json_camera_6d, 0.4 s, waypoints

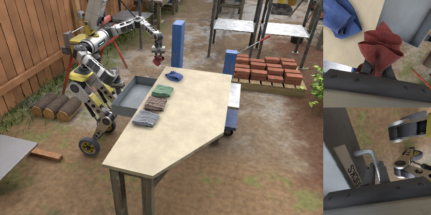R -355 -110 2183, 8 84 53, -96 -8 28, 12. L -28 -412 2252, -1 83 56, -99 -10 13, 24. Base. Camera 1803, 1 -83 -56
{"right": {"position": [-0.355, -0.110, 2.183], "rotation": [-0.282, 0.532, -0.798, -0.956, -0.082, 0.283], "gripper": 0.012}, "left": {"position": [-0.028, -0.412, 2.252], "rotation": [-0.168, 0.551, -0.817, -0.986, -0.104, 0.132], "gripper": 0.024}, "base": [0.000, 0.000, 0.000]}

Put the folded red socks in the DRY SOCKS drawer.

{"right": {"position": [-0.374, -0.111, 2.189], "rotation": [-0.281, 0.534, -0.797, -0.959, -0.129, 0.252], "gripper": 0.000}, "left": {"position": [-0.028, -0.412, 2.252], "rotation": [-0.167, 0.551, -0.817, -0.986, -0.104, 0.132], "gripper": 0.023}, "base": [0.000, 0.000, 0.000]}
